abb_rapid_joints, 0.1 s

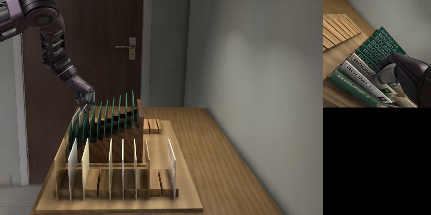R joints 118 6 -124 118 -114 66 -61, 442 43 162, -2 -4 -100, 100 -2 -2, 0, tips 13 34 105, 20 45 105, 6 44 106, -8 36 47, -18 35 43. Torso joints 653. Base. Camera 574 -1237 521, 10 96 -26, 100 -9 4
MoveAbsJ [118.4,6.3,-123.9,118.3,-113.8,66.1,-60.9], vmax, fine, tool0;
g_MoveTo 0.0;
Set_thumb [12.7,33.8,104.6];
Set_index [19.5,45.3,104.6];
Set_middle [5.7,44.3,106.1];
Set_ring [-8.4,35.6,46.9];
Set_little [-18.0,34.9,42.5];
Set_torso [653.3];
Set_base [0.0,0.0,0.0];

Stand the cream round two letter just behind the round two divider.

MoveAbsJ [118.1,6.3,-124.1,118.3,-114.2,66.1,-60.8], vmax, fine, tool0;
Set_thumb [12.6,36.8,103.6];
Set_index [19.5,44.3,104.6];
Set_middle [5.7,42.3,105.1];
Set_ring [-8.5,35.4,47.1];
Set_little [-17.7,35.0,42.5];
Set_base [0.0,0.1,0.0];
